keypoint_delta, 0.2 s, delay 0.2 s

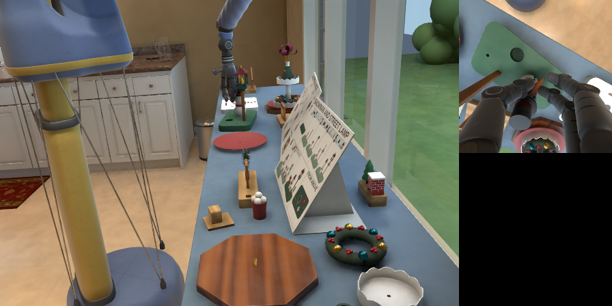R -26 442 2005, 2 100 -1, -38 1 92, 13, tips 0 -13 177, 15 29 178, -15 15 178. Base. Camera 570, -3 35 94, 100 8 0

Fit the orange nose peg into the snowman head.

R491502503506499508516500485t500503499i500500500m500495498 B500500500
